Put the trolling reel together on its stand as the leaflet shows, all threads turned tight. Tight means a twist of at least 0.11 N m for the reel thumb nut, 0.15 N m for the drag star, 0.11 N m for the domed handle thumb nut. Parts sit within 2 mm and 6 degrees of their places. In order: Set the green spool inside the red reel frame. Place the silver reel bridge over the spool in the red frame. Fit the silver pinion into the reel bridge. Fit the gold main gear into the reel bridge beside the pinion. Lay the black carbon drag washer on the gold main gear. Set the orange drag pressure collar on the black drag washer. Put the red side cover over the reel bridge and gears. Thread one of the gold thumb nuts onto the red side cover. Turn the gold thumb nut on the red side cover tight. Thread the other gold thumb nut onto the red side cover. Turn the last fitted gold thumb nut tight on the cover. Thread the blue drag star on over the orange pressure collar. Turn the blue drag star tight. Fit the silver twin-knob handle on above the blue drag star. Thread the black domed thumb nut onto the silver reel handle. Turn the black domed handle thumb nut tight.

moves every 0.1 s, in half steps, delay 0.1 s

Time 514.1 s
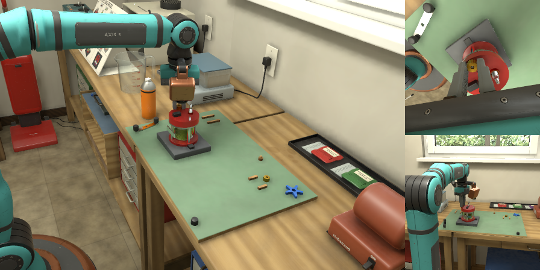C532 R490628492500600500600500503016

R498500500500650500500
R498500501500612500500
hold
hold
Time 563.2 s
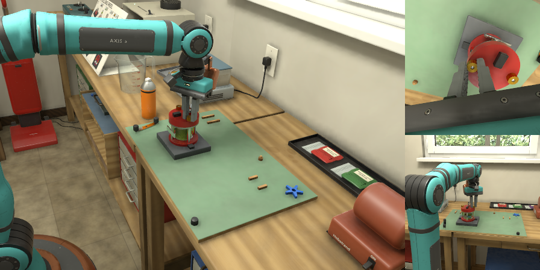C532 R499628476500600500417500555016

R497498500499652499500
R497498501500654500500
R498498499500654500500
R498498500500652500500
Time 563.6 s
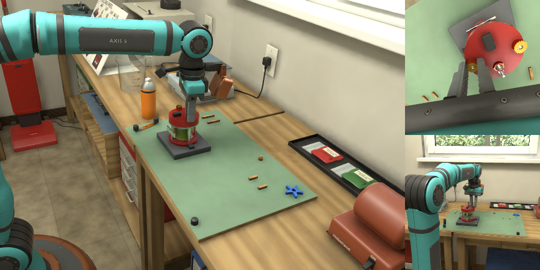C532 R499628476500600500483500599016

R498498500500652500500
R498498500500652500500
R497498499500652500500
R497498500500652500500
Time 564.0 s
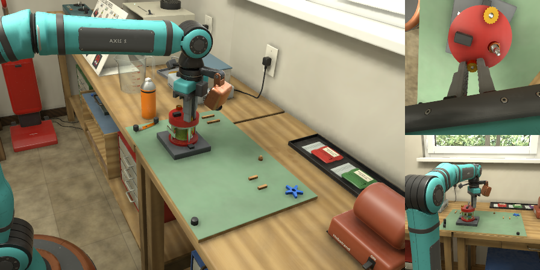C532 R499628476500600500568500574016

R497498500500652500500
R497498501500652500500
R498498499500652500500
R498498500500654500500
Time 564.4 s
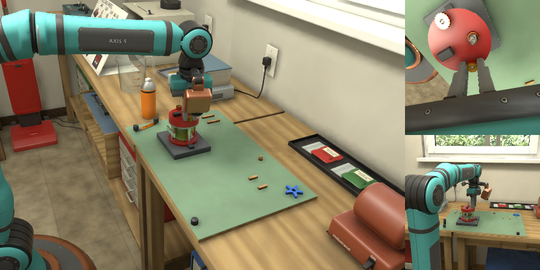C532 R499628476500600500599500512016

R498498500500654500500
R498498501500652500500
R497498499500616500500
R497498500501572502500
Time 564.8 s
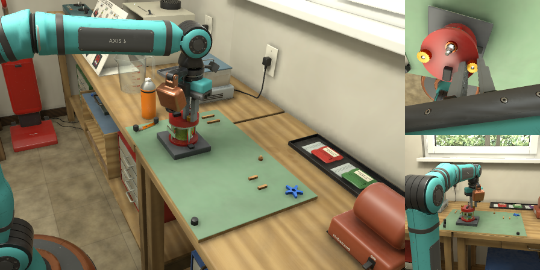C532 R499628477501600500577500436017

hold
hold
hold
R497498501500502500500
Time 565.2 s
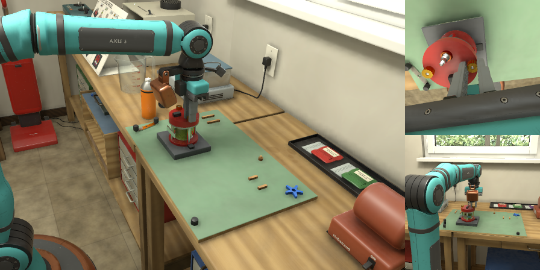C532 R499628476500600500554500416016

hold
R497498501500502500510
hold
hold
hold
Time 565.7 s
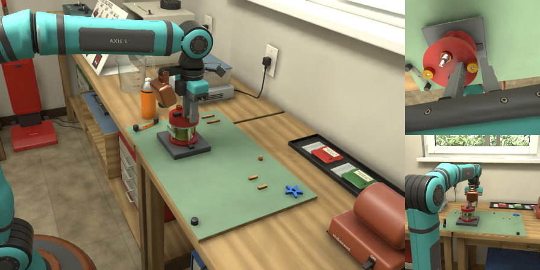C532 R499629477500600500553500415026

R497496498
R497486498
R499472497500498500500
R514462490500486500500
R532462480500468500500
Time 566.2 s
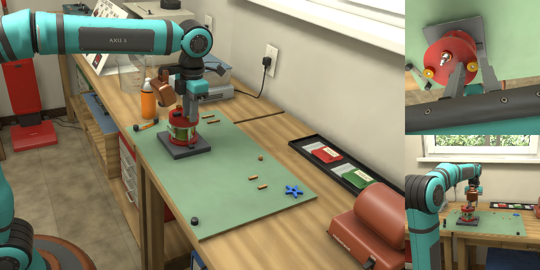C532 R499627476500600500553500415026

R557478463500444500500
R580500449500422500538
R598520438498408499500
R605532433499402499500
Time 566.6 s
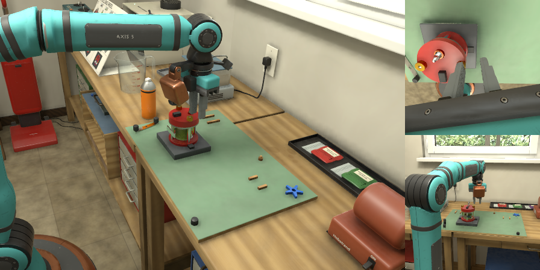C532 R506623472499600500571501430032

R608536431499398498500
R609538429499398498500
R610538430499396498500
R611540432500396498500
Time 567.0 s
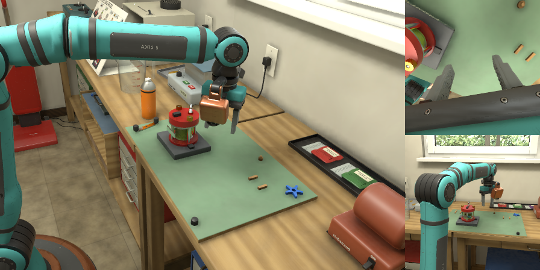C532 R523629462499600500597501476064

R609540430500396498500
R611540430500396498500
R610538430500396498500
R611538431500396500500
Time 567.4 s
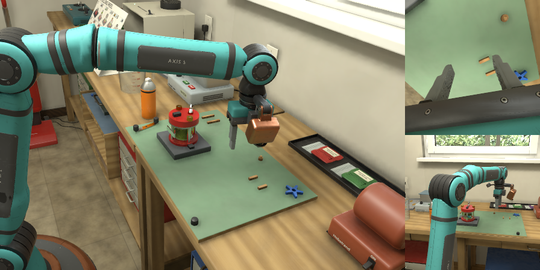C532 R540635451500600500595500531064

R609538431500398500500
R609538431500398500500
R601540435500404497500
R588538443500412497500
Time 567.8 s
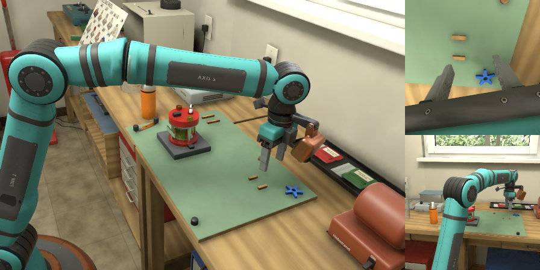C532 R560642439499600500559500580064

R566536458501434497500
R541532471499454498500
R522522485
hold
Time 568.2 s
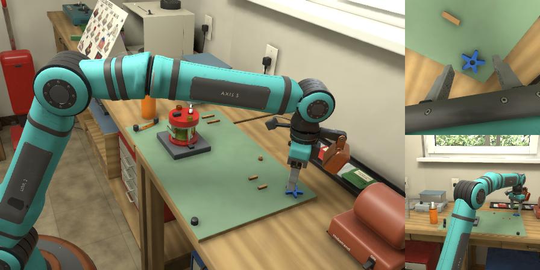C532 R570647433500600500529500596064

hold
hold
hold
R498508499
R498520499
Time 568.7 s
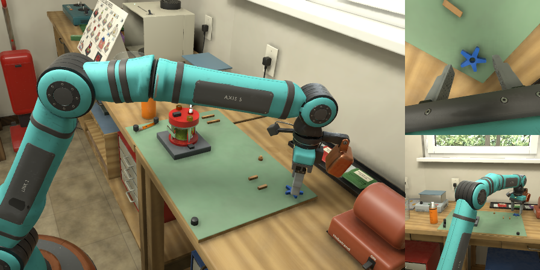C532 R572649432500600500525500597064

R498526499500498500500
R498526500
R498516500
R498508500500500500460
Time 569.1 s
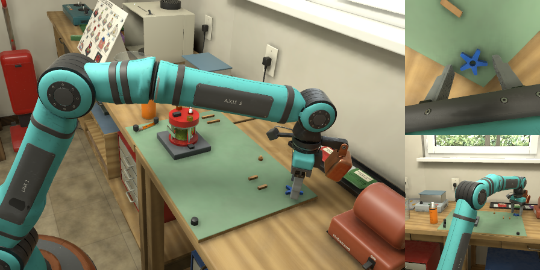C532 R572653432500600500524500597064

R498502500500500500460
R498498499500500500460
R498498500500500500490
R496496501500500500490
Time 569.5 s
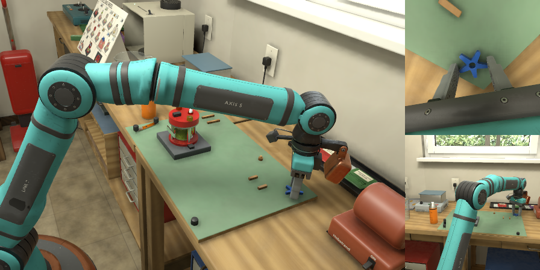C532 R572654432500600500524500597047

R494486501500500500490
R489476507500496500500
R472460519500482500500
R451450535500462500500
R422440556500438500500
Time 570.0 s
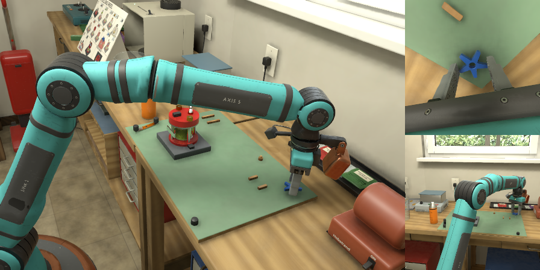C532 R569650435500600500517500599047

R401434574502420500500
R383430586502408500500
R376430593502402500500
R372430596500398500500
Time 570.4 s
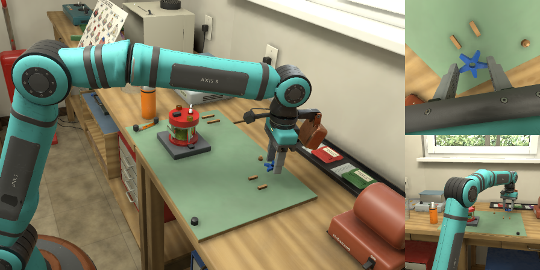C532 R553640447500600500472500596047

R370432596500398500500
R370432595500398500500
R370430595502398501500
R370430597502396501500
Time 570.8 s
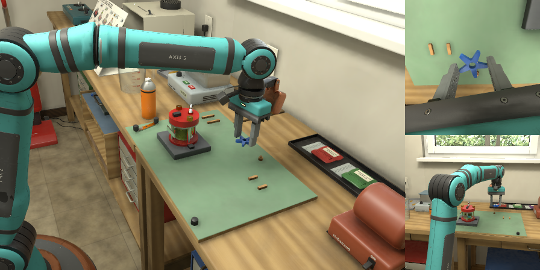C532 R536631460501600499431501572047

R369432597501396501500
R370434596501398502500
R373438594501400502500
R382452588501410502500
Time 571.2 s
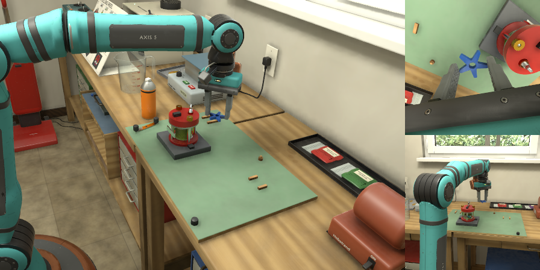C532 R516621474501600500403501525047

R398468576500422502500
R425490557500446502500
R450506536500466502500
R474512519
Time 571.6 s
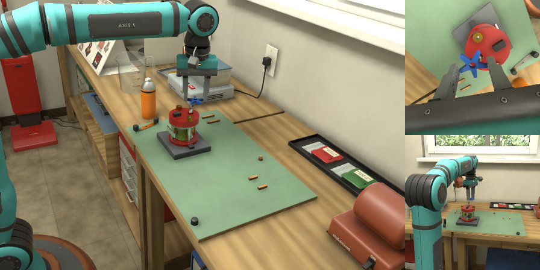C532 R502617486500600499401500486047

hold
hold
hold
hold
R496504499
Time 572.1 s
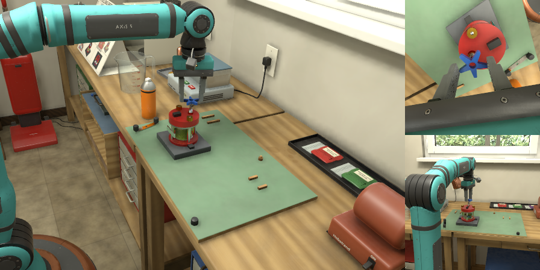C532 R499619487500600500402500481047

R496510501
R496516501
R498520502
R498522500
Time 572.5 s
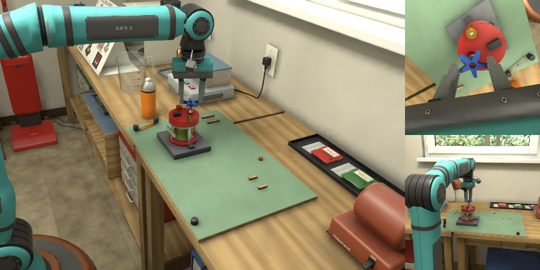C532 R499620488500600499402499481047

R498524500
R498524500
R498522500
R498514500
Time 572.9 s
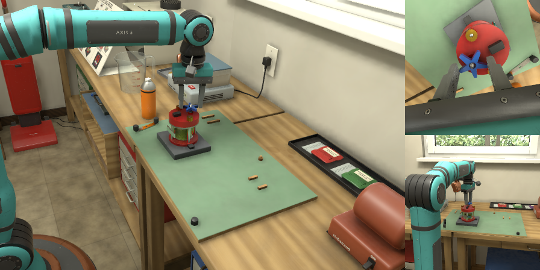C532 R499624488500600499402499481047

R498506500500508498500
R498502500500544498500
R498502500500588498500
R498502500500626500500
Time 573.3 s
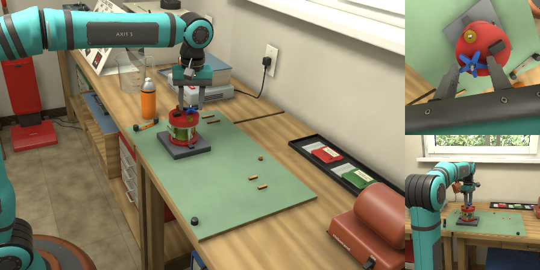C532 R499626488500600500400500491047

R498500498500644500500
R498500498500650500500
R497500499500652500500
R497500499500654500500
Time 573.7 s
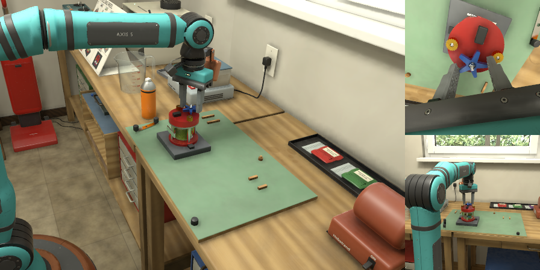C532 R500626488500600500420500560047

R499500499500654500500
R497500498500654500500
R496500498500654500500
R496500499500654500500
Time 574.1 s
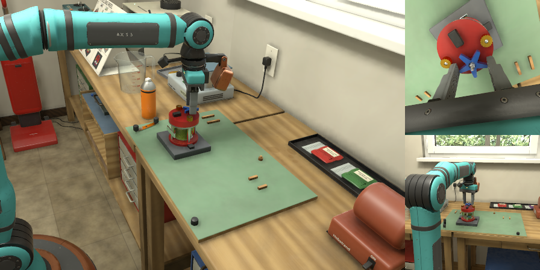C532 R500626487500600500489500599047

R496500500500654500500
R496500499500654500500
R496500500500654500500
R496500501500654500500
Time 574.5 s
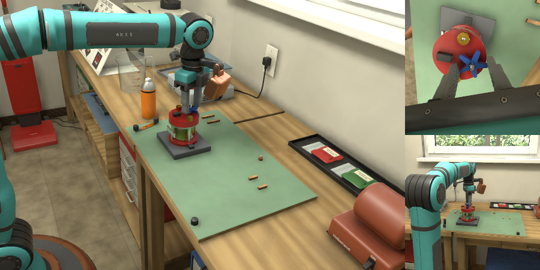C532 R500626487500600500565500576047

R497500500500654500500
R496500500500654500500
R496500500500654500500
R496500501500654500500
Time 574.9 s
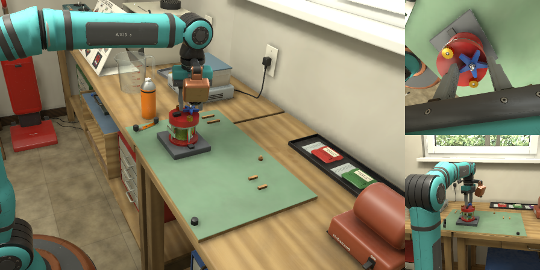C532 R499626487500600500600500505047

R496500500500652500500
R496500501500644500500
R496500502500608500500
hold
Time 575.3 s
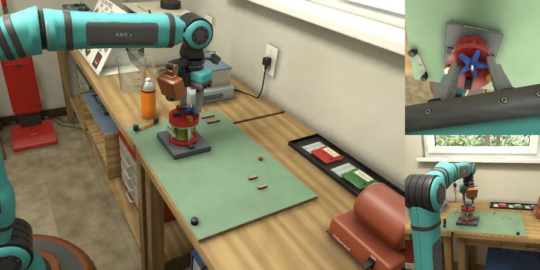C532 R499626487500600500573500432047

hold
hold
hold
hold
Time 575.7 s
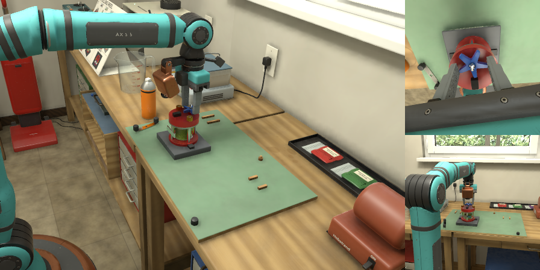C532 R499626487500600499559500419047

R497500500501500498510
hold
hold
R498496499500500500500
